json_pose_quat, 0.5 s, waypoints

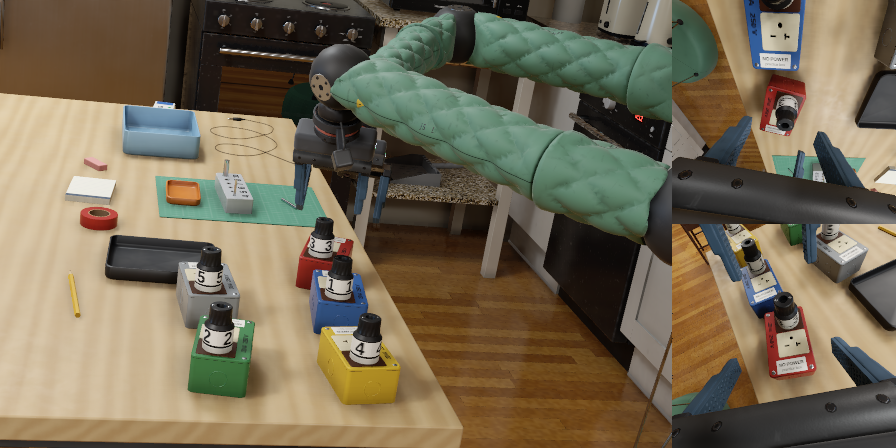R 807 -152 902, 28 64 -71, 92 -40 1, 110. L 857 -60 947, -14 -31 -94, 92 -40 -1, 76. Camera 1356 1364 1442, -32 -89 -33, -95 29 14
{"right": {"position": [0.807, -0.152, 0.902], "rotation": [0.205, -0.773, -0.509, -0.318], "gripper": 0.110}, "left": {"position": [0.857, -0.060, 0.947], "rotation": [0.091, 0.823, 0.541, -0.145], "gripper": 0.076}}

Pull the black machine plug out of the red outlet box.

{"right": {"position": [0.807, -0.150, 0.898], "rotation": [0.205, -0.779, -0.497, -0.323]}, "left": {"position": [0.856, -0.062, 0.943], "rotation": [0.096, 0.830, 0.530, -0.146]}}
